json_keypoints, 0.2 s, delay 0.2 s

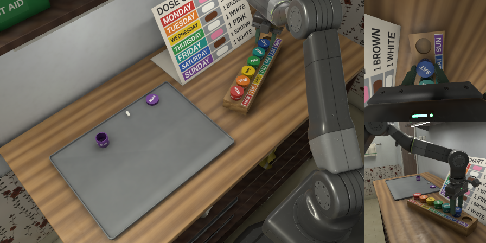R 614 -389 913, 0 0 -100, -94 -34 0, 46. Base. Camera 45 540 1856, 44 -39 -81, -68 -74 -2
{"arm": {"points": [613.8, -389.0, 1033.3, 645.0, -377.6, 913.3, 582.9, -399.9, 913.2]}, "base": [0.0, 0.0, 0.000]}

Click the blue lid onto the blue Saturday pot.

{"arm": {"points": [613.2, -388.5, 1036.7, 650.2, -375.3, 916.9, 576.8, -401.6, 916.6]}, "base": [0.0, -0.1, 0.000]}
